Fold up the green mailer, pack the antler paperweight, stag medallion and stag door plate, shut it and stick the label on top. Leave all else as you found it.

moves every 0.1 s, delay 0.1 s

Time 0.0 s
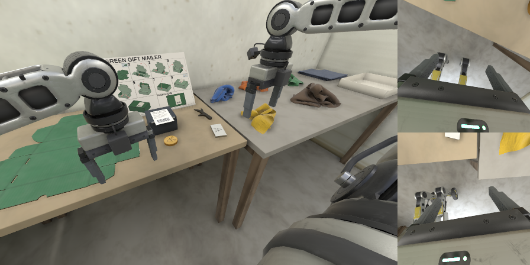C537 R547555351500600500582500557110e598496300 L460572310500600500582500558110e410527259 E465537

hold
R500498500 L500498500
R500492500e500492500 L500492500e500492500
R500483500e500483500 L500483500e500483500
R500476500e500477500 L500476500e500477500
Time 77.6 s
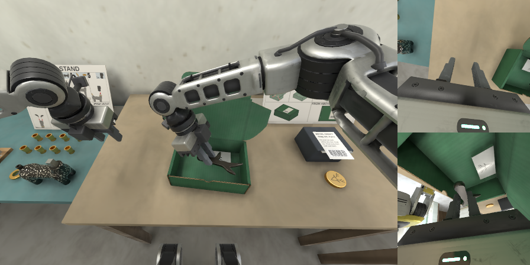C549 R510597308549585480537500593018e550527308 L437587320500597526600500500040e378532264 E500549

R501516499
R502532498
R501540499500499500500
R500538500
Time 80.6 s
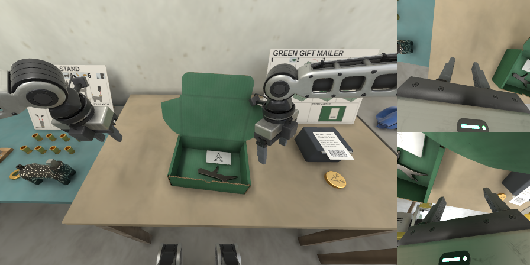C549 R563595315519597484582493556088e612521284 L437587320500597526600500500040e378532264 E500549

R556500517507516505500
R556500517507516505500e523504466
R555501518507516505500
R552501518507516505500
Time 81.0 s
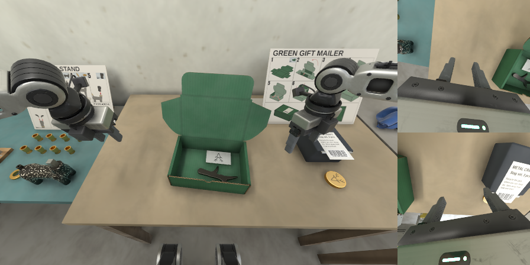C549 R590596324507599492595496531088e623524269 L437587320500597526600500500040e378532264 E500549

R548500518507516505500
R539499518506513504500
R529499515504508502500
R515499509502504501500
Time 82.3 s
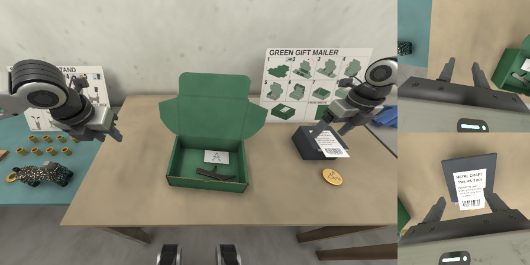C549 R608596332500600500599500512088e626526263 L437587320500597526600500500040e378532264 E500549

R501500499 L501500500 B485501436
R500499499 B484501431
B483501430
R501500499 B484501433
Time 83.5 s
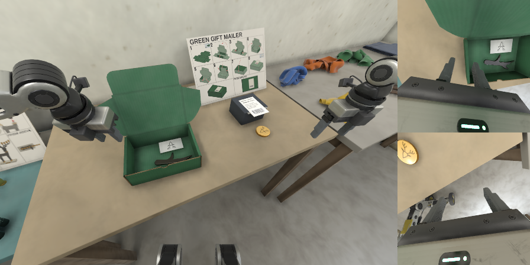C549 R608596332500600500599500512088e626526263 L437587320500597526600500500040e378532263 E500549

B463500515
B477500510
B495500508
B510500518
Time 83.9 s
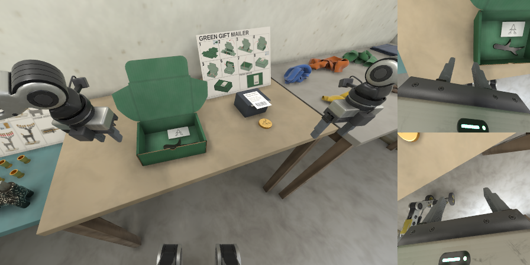C549 R608595332500600500599500512088e626526264 L437587320500596526600500500040e378532264 E500549

R500501503 B520500536
R498500502 B526501552
L498501500 B529502559
B527502557
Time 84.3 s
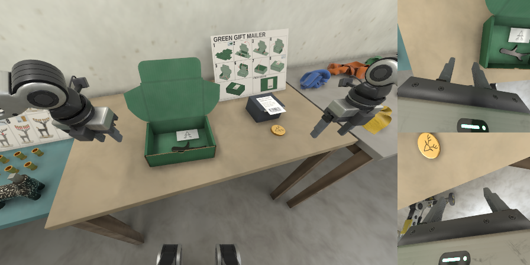C549 R608596332500600500599500512088e626526264 L436587320500597526600500500040e378532263 E500549

B522501547
L501499499 B514500530
hold
R502500498 L502499500
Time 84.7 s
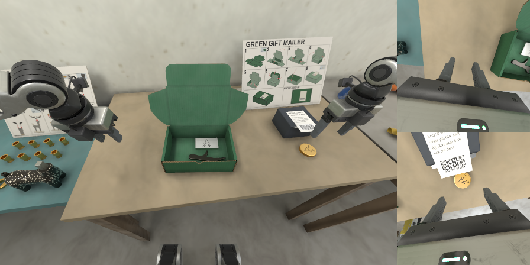C549 R608596332500600500599500512088e626526264 L436587320500597526600500500040e378532263 E500549

hold
R500500500
hold
hold
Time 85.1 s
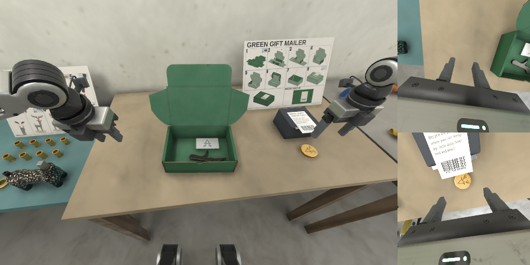C549 R608596332500600500599500512088e626526264 L437587320500597526600500500040e378532264 E500549

hold
R499521502
R498540504500499500500
R498543503
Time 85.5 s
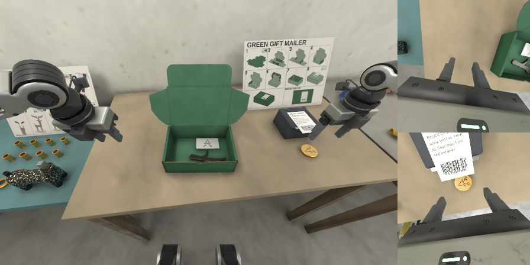C549 R608604333500600500599500512088e625528266 L437587320500597526600500500040e378532264 E500549

R499534502
R500529500
R501526500
R500520500
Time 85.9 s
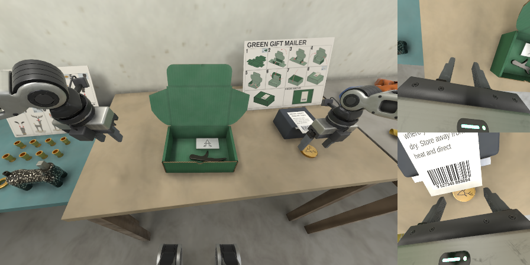C549 R607619333500600500599500513088e623533269 L437587320500597526600500500040e378532264 E500549

R500514500
R500508500
R500504500
R500502500
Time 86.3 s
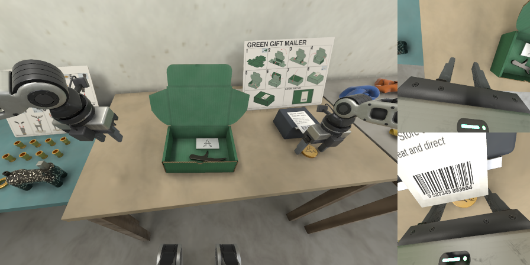C549 R607622333500600500599500513088e622534270 L437587320500597526600500500040e378532264 E500549

hold
hold
R500500500500500500460
R500500500500500500460
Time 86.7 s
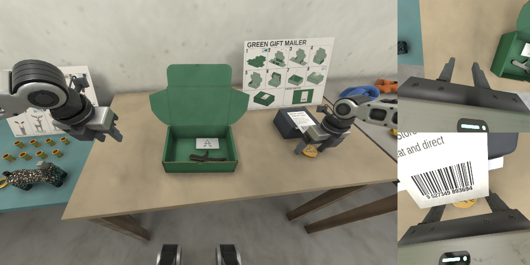C549 R607622333500600500599500513084e622534270 L437587320500597526600500500040e378532264 E500549

R500500500500500500460
R500500500500500500460
R500500500500500500490
R500500500500500500490
R500500500500500500490
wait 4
R500494500e500493501
R500487500e502492497
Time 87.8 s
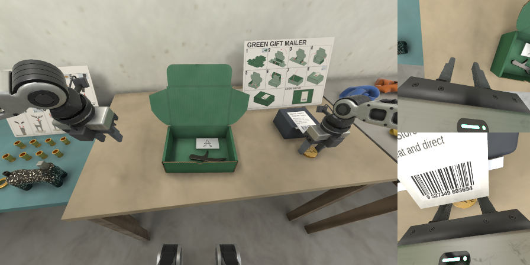C549 R607622333500600500599500513057e622533271 L437587320500597526600500500040e378532264 E500549

R500477501e504492493
R497471500500499500500e504493493
R481470498500493500500e502491495
R462475496500486500500e498492503
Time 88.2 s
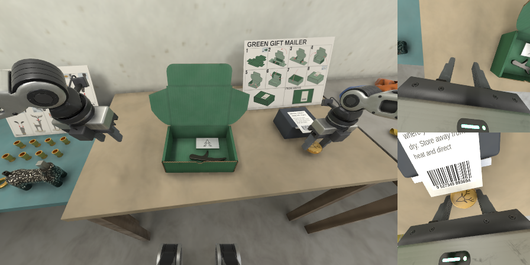C549 R606612333500600500599500514057e624530268 L437587320500597526600500500040e378532264 E500549

R448479497500481500500e494492511
R441483497499479500500e489492519
R439486498499479500500e486492523
R438488499500480500500
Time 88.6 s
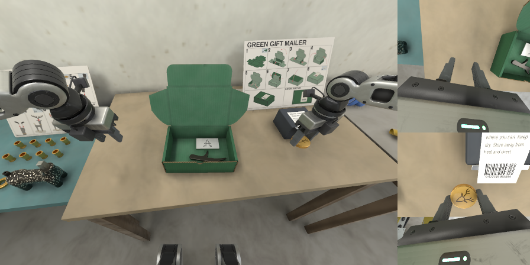C549 R584603332500600500591500541057e620526275 L437587320500597526600500500040e378532264 E500549

R438490499500481500500
R438492499500481501500
R438492499500481501500e469493532
R438493499500481500500
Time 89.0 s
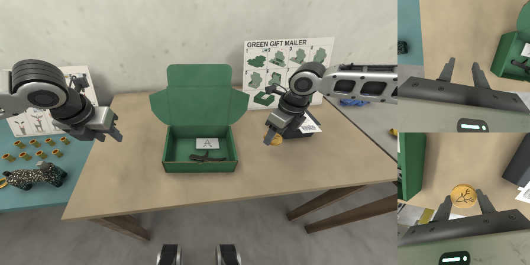C549 R557599331500600500576500565057e609524288 L437587320500597526600500500040e378532264 E500549

R437494500500481500500
R437494501500481501500
R438495501500481501500
R438497501500481500500e451500524
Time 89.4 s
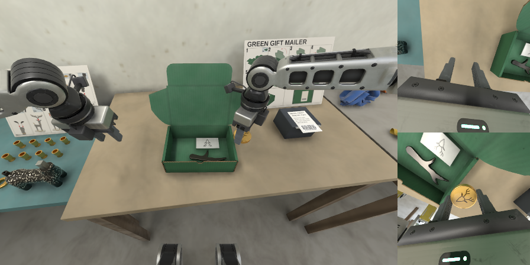C549 R527596331500600500551500586057e590524301 L437587320500597526600500500040e378532264 E500549

R437498501500480500500e446498521
R437499502500479501500
R440501503500479501500
R444503503501479500500
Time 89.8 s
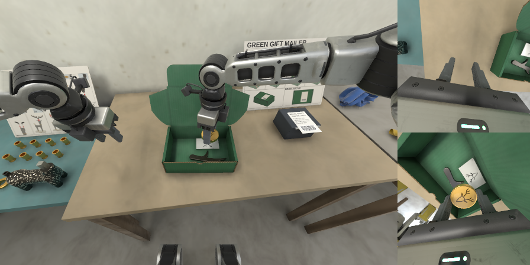C549 R504596331500600499527501596057e567526308 L437587320500597526600500500040e378532264 E500549

R455505505501480500500
R467507505500482501500
R483505504500489501500
hold
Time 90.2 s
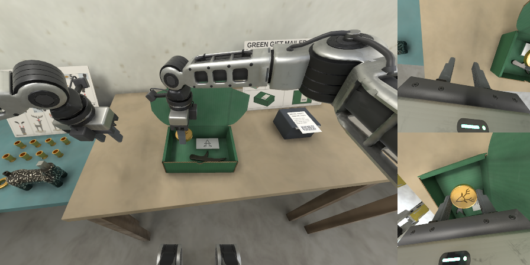C549 R486599333500600499499501600057e552530309 L437587320500597526600500500040e378532264 E500549

R500500501
hold
R501503500
R500516500e497505500
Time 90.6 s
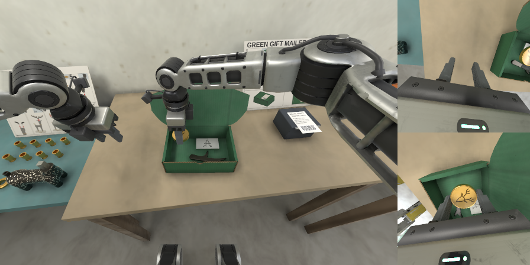C549 R486599333500600500498500600057e552530309 L437587320500597526600500500040e378532264 E500549

R500530500
R499538500
R500538500
R500531500
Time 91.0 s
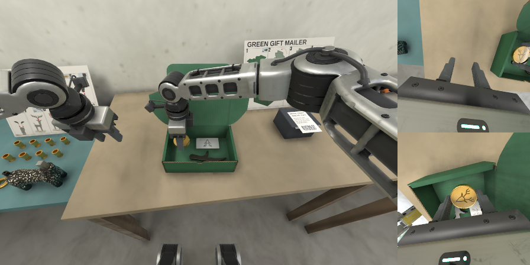C549 R486611333500600499498501600057e550537308 L437587320500597526600500500040e378532264 E500549

R500522500
R500513500
R500507500500500500516
R500503500
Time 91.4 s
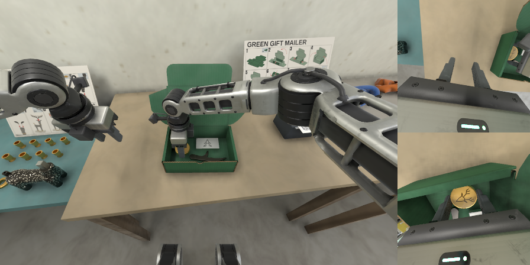C549 R486620333500600500498500600059e549541307 L437587320500597526600500500040e378532264 E500549

hold
hold
hold
hold
R501490500 L507492508503510498500
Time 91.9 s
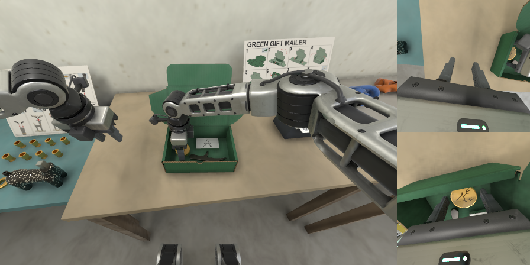C549 R486620333500600500498500600073e549542307 L437587320500597526600500500040e378532264 E500549

R500479500e504484502 L514484517505521496500
R500466500 L521476525507528495500
R500459500 L526472530507530494519
R500458500 L530468534507531494500
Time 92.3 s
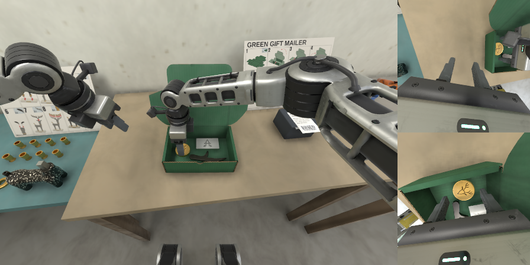C549 R486605333500600500498500600073e551534308 L446576332520593531591494459059e380531267 E500549

R503462501 L532466537508532493500
R519471502e521479500 L533466537508532493500
R537478503500500500468 L533467536508531494500
R550481506 L534467536509532494500
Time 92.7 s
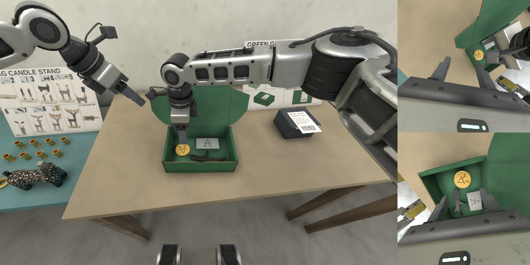C549 R496594334500600500498500600055e560526309 L460562347543586526562493422059e387529279 E500549

R553479507498500502500 L534469535509532494500
R552477507492501508500 L532472533508531494500
R550477506486502515500 L531476530508530494500
R550477508485502520500e552509481 L527484524508529494500e539495527
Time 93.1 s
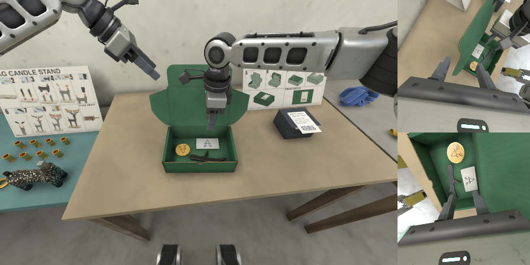C549 R516585337488599490499510599041e583525304 L473552359558580514525498403059e403529294 E500549

R549476510487502522500e547510478 L522492516507525495500
R547476512492502524500e542510476 L512497508504514497500
R546478514496503526500e538512475 L504499503502505499500
R545480518500504526500e530514478
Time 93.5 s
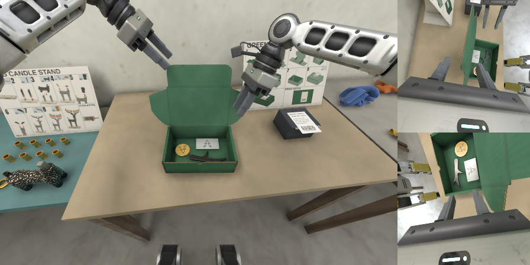C549 R536575342454586478496523597041e602529294 L479549364564577504501503400059e412527300 E500549

R541483521505504526500e524514480
R531494522509505524500
R520501521510506520500
R509503513507504511500
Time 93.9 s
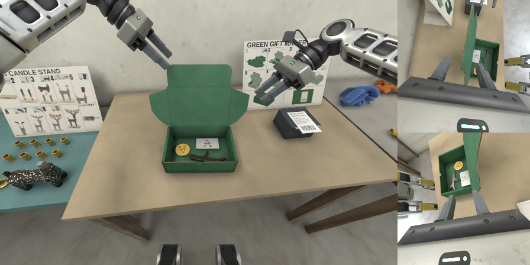C549 R550571351426566491497511599041e610536287 L479549364564577504502504400059e412527300 E500549

hold
hold
hold
hold
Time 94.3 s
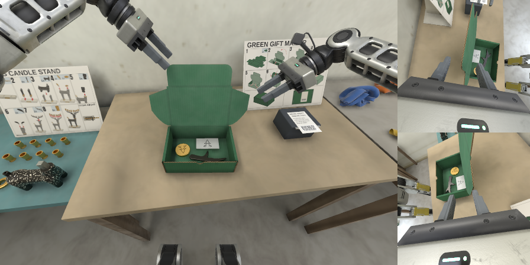C549 R550571352424564493498509600041e610537286 L479549364564577504502504400059e412527300 E500549

hold
R500500500 L508508498502500500500
L515517497504500500500
L517520498
L514517500
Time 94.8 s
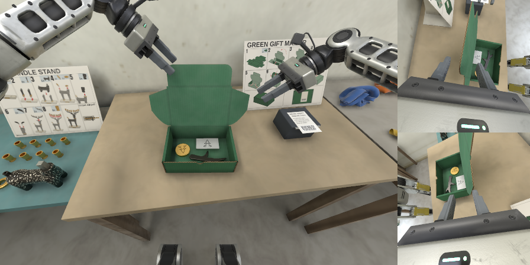C549 R550571352424564493498509600041e610537286 L483555363564577507502508400059e412530300 E500549

L511512501
L507507501
hold
L500501500
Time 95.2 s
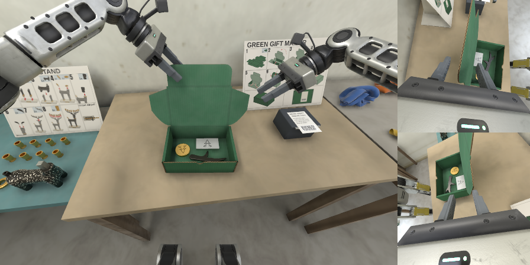C549 R550571352424564493498509600041e610537286 L487558363564576507502508400059e413532300 E500549

L500500500500500500460
L500500500500500500460
L500500500500500500460
L500500500500500500473
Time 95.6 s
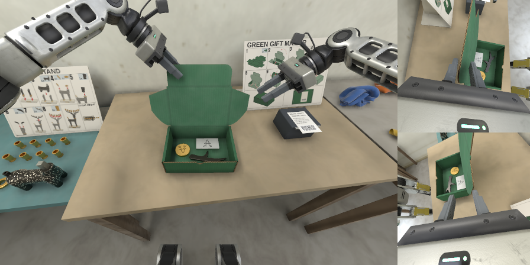C549 R550571352424564493498509600041e610537286 L487559363564576507502508400018e413532300 E500549

hold
hold
hold
hold
L500504497515500500500
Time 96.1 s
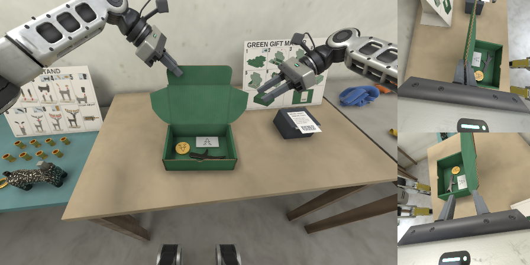C549 R550571352424564493498509600041e610537286 L487558363564577506501507400002e414532301 E500549

L500507494529500500500
L499511493535500500500
L499514496535500500500
L499515496534501500500e474514477
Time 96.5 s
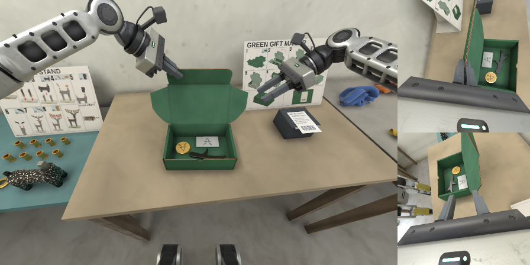C549 R550571352424564493498509600041e610537286 L487560362563568537502546411002e399538291 E500549

L500515493533501500500
L500515492532501500500e484528478
L501515493530501500500e491542478
L501515495529501500500e497548477
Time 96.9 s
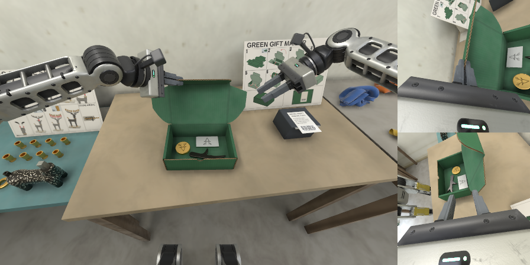C549 R550571352424564493498509600041e610537286 L487564360563542566502584445002e393549282 E500549

L501515496530501500500e503552475
L501514497531502500500e511558470
L502514498532502500500
L502514499531501501500
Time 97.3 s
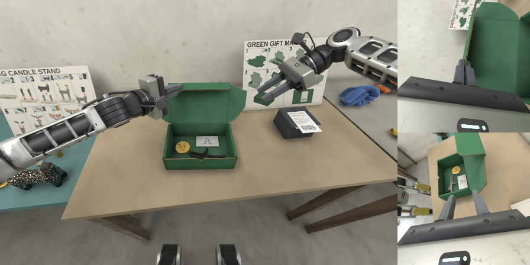C549 R550571352424564493498509600041e610537286 L487570359563503577501600495002e398574269 E500549

L500514500530500501500
L500507495512499500500
L500493487486499500500
L500484480469500500500
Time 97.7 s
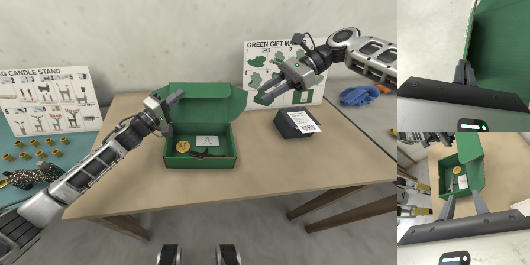C549 R550571352424564493498509600041e610537286 L487571357563486576500598517002e403584262 E500549

L499482477465500500500
R494505500 L499483476465500500500
R484514499 L499485474465500500500
R478519499 L499490479474500500500
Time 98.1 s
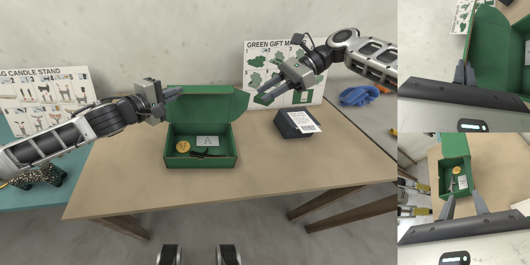C549 R547574352424564493498509600041e610538287 L487562346563530572501592461002e389555274 E500549

R478517499 L499496489
R483513499 L500500497
R490508499500500501460 L500501500499500500533
R495504500 L500501500499500500500
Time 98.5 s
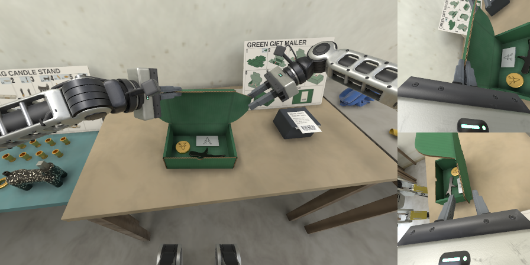C549 R540580352424564493498509600026e608541288 L487562343563537568501587451023e388551275 E500549

hold
hold
hold
hold
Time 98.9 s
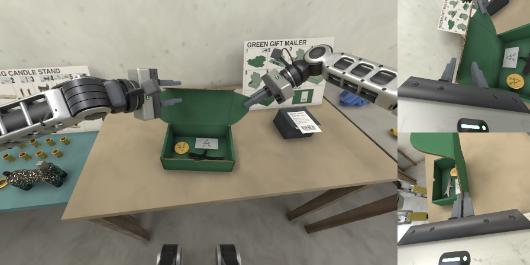C549 R540580352423564493498509600003e607542288 L487562343563537568501587451035e388551275 E500549

R500500500 L495497495
L490494489
L484490483
L479489482499499500500
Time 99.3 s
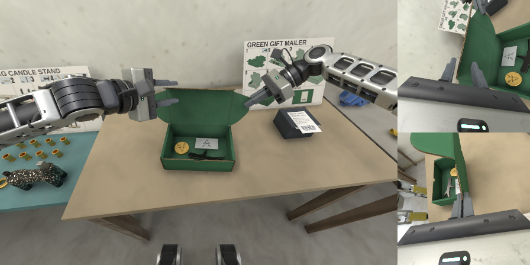C549 R540580352423564493498509600003e607542288 L482559338563537568501587451035e384549270 E500549

L471493496490495504500
L466500512480490507505
L463508522470487509500
L464513523464488508500
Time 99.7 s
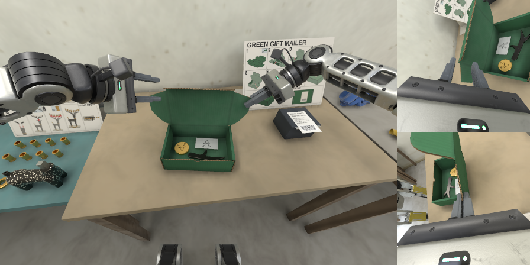C549 R540580352423564493498509600003e607542288 L467560343548564560503567426040e382540269 E500549

L467515522461493503500
L470516521461498498500
L476516519465502492500
L482515517470504487500
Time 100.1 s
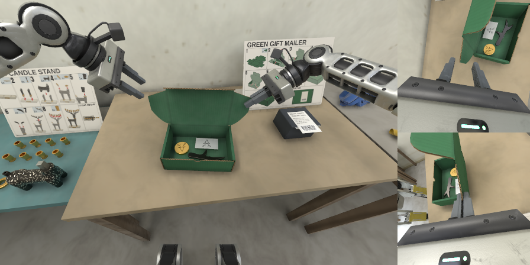C549 R540580352423564493498509600003e607542288 L456566351553583519505519402040e389538280 E500549

L490518514474506481500
L500520509478508475500
L509520504486506478500
L515519501494502488500
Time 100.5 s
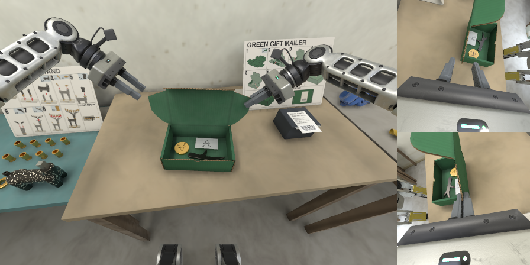C549 R540580352423564493498509600003e608542288 L457574354576564492497492400040e399545289 E500549

L517516499
L516514499
L513511499500500501500
L509508499
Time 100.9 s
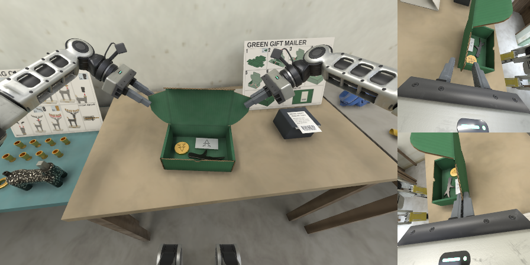C549 R540580352423564493498509600003e607542288 L463579354577564492497491400040e401549289 E500549

L504505499500500500460
hold
hold
hold
